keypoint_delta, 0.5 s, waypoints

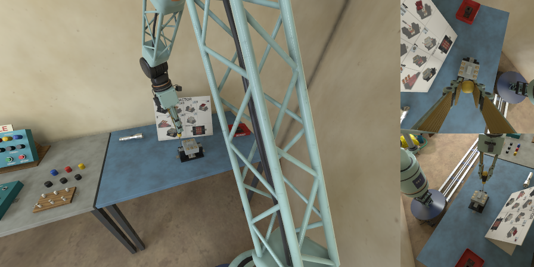R -124 481 681, 19 98 9, 45 -1 -89, 31. Base. Head -20 38. Camera 725, 0 61 79, 100 0 0

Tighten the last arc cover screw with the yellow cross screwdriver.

R515499489478500487469500564 B500500500
